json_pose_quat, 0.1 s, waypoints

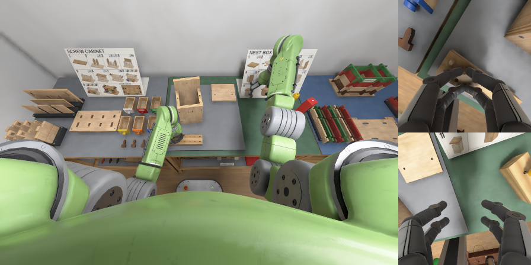R 584 -327 213, 0 1 -100, -25 -97 -1, 64, tips 18 -40 146, 18 40 146, -18 40 146, -18 -39 146. L 391 134 57, 0 0 -100, 58 -82 0, 3, tips 19 9 147, 18 -10 147, -18 -5 146, -18 7 146. Base. Head 0 65. Camera 94 -1 781, 42 0 -91, 0 -100 0
{"right": {"position": [0.584, -0.327, 0.213], "rotation": [0.004, -0.992, 0.125, 0.002], "gripper": 0.064, "thumb": [0.018, -0.040, 0.146], "index": [0.018, 0.040, 0.146], "middle": [-0.018, 0.040, 0.146], "ring": [-0.018, -0.039, 0.146]}, "left": {"position": [0.391, 0.134, 0.057], "rotation": [0.000, 0.953, 0.302, 0.002], "gripper": 0.003, "thumb": [0.019, 0.009, 0.147], "index": [0.018, -0.010, 0.147], "middle": [-0.018, -0.005, 0.146], "ring": [-0.018, 0.007, 0.146]}, "base": [0.000, 0.000, 0.000], "head": [-0.001, 1.136]}

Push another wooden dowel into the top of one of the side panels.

{"right": {"position": [0.585, -0.327, 0.213], "rotation": [0.005, -0.991, 0.131, 0.001], "thumb": [0.019, -0.041, 0.147], "middle": [-0.018, 0.041, 0.146], "ring": [-0.018, -0.040, 0.146]}, "left": {"position": [0.401, 0.131, 0.088], "rotation": [-0.002, 0.954, 0.300, -0.002], "gripper": 0.000, "thumb": [0.019, 0.002, 0.144], "index": [0.018, -0.001, 0.142], "middle": [-0.018, 0.005, 0.142], "ring": [-0.018, -0.001, 0.142]}, "head": [0.007, 1.132]}
